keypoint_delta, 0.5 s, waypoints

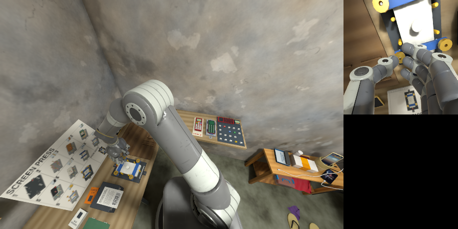R -328 752 308, -2 100 -3, -54 -4 -84, 6, tips 0 -16 176, 30 10 178, 0 14 179, -30 11 178. Base. Camera 831, 0 74 67, 100 0 0

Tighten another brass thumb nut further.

R501502499499500492496501512t500520491i500489496m500487495r500488496 B500500500
